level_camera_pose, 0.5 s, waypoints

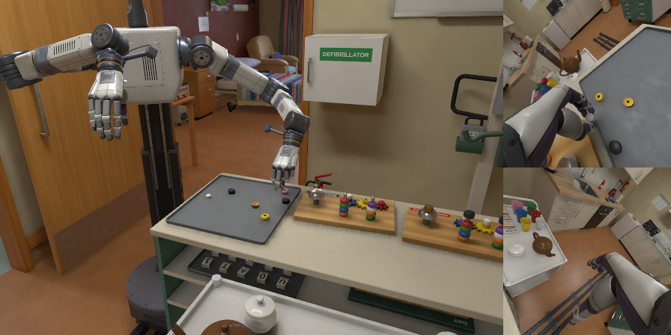R -332 252 875, 0 100 0, 12 0 -99, 96, tips 15 -12 123, 21 106 124, 4 106 125, -13 107 122, -28 104 102. L 88 541 1127, -1 100 0, 43 1 90, 13, tips 14 -32 124, 24 -59 126, 7 -60 125, -10 -42 56, -22 -42 51. Base. Camera 640, -1 39 92, 100 2 0
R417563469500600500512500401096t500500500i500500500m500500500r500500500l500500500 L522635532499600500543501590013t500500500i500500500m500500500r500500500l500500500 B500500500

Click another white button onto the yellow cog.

L564627530500600500484500599000t502491497i499506498m499503499r500499499l501500500
